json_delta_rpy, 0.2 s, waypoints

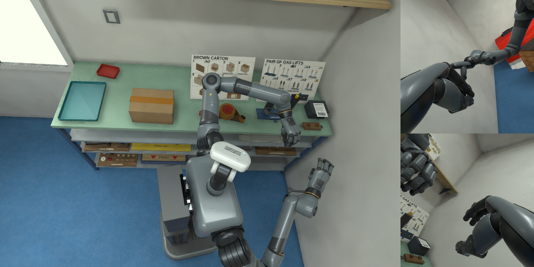R 592 48 1105, 61 64 -46, 31 34 89, 47, tips 17 15 123, 26 78 125, 6 78 125, -15 78 121. L 484 183 1109, 6 -44 -89, -14 88 -45, 0, tips 16 -41 123, 24 -52 125, 6 -50 124, -13 -51 121. Base. Camera -115 -201 2044, 17 47 -86, 98 -20 8

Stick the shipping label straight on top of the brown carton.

{"right": {"position": {"x": 0.5, "y": 0.0, "z": -0.4}, "rotation": {"roll": 0.0, "pitch": 0.2, "yaw": -0.2}, "thumb": {"thumb_x": 0.1, "thumb_y": -0.2, "thumb_z": 0.0}, "index": {"index_x": 0.4, "index_y": 0.0, "index_z": 0.0}, "middle": {"middle_x": 0.0, "middle_y": 0.5, "middle_z": -0.1}, "ring": {"ring_x": -0.5, "ring_y": 0.1, "ring_z": 0.0}}, "left": {"position": {"x": 0.5, "y": 0.1, "z": -0.3}, "thumb": {"thumb_x": 1.1, "thumb_y": -2.2, "thumb_z": -1.5}, "index": {"index_x": 0.0, "index_y": 2.3, "index_z": -1.2}, "middle": {"middle_x": 0.0, "middle_y": 0.6, "middle_z": -0.3}, "ring": {"ring_x": -0.4, "ring_y": 0.1, "ring_z": 0.0}}, "base": {"forward": 123.4, "left": 8.6, "turn_left": 8.3}}
